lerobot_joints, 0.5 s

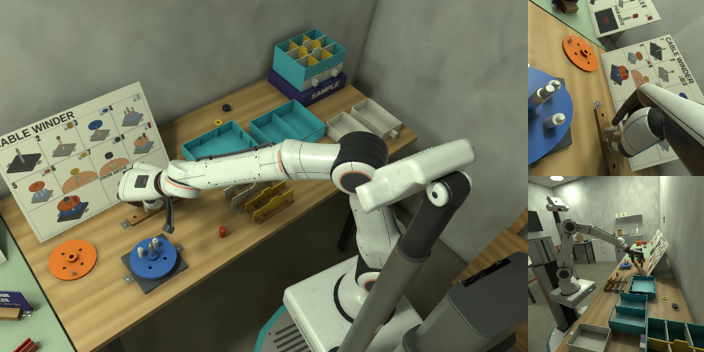R joints -47 15 107 -48 22 19, 547 438 822, 31 -17 -94, 61 79 6, 8, tips 21 46 176, 22 88 178, 9 62 105, -14 57 94, -31 56 84. Torso joints 334. Base. Camera -264 582 1913, 54 -35 -77, -47 -88 7
{"j1.pos": -46.9, "j2.pos": 15.4, "j3.pos": 107.2, "j4.pos": -48.0, "j5.pos": 22.1, "j6.pos": 18.7, "grip.pos": 6, "thumb_x.pos": 20.8, "thumb_y.pos": 45.9, "thumb_z.pos": 176.1, "index_x.pos": 22.3, "index_y.pos": 87.8, "index_z.pos": 177.7, "middle_x.pos": 9.0, "middle_y.pos": 61.7, "middle_z.pos": 105.3, "ring_x.pos": -13.9, "ring_y.pos": 57.0, "ring_z.pos": 93.7, "little_x.pos": -30.6, "little_y.pos": 55.9, "little_z.pos": 84.4, "t1.pos": 334.3, "forward.pos": 0.0, "left.pos": 0.0, "turn_left.pos": 0.0}

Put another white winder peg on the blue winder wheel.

{"j1.pos": -46.9, "j2.pos": 15.4, "j3.pos": 107.2, "j4.pos": -48.1, "j5.pos": 22.1, "j6.pos": 18.7, "grip.pos": 0, "thumb_x.pos": 21.4, "thumb_y.pos": 54.0, "thumb_z.pos": 176.9, "index_x.pos": 23.4, "index_y.pos": 78.6, "index_z.pos": 178.6, "middle_x.pos": 8.9, "middle_y.pos": 62.0, "middle_z.pos": 105.0, "ring_x.pos": -13.9, "ring_y.pos": 57.0, "ring_z.pos": 93.8, "little_x.pos": -30.4, "little_y.pos": 55.9, "little_z.pos": 84.5, "t1.pos": 334.3, "forward.pos": -0.2, "left.pos": 0.0, "turn_left.pos": 0.0}
